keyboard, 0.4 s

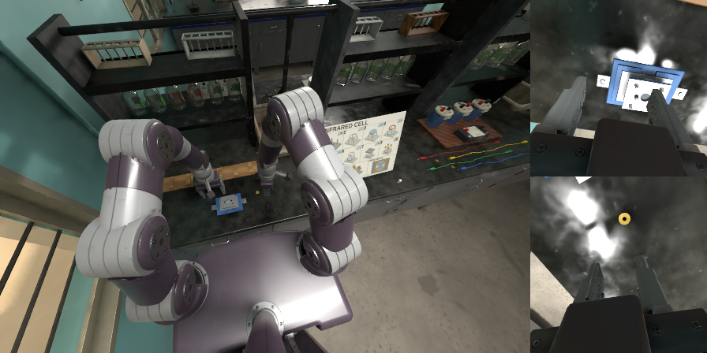R 6 698 378, 0 100 1, 1 -1 100, 40. L -225 689 357, 0 100 -1, 97 0 24, 75. Base. Camera 778, 0 84 54, 100 0 0

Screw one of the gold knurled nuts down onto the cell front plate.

R> a39 f15 w14 q34 L> a103 r14 w32
